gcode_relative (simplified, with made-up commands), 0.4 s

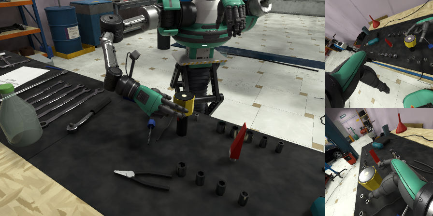R 531 -299 134, -20 84 -50, 97 23 -1, 90, tips 15 -6 125, 23 99 125, 6 99 125, -10 41 63, -22 40 57. L 358 -69 332, 0 0 -100, -100 0 0, 96, tips 15 12 123, 21 -106 124, 4 -106 125, -13 -107 122, -28 -104 102. Camera 1126 -479 508, -83 19 -53, 22 98 1

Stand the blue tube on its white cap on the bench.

T1 G91 G1 X6.0 Y-48.3 Z30.7 A-1.6 B-1.9 C5.3 S90.3
T1 M100 (ring) 0.1 0.2 2.3
T1 M100 (little) -0.1 0.0 1.1
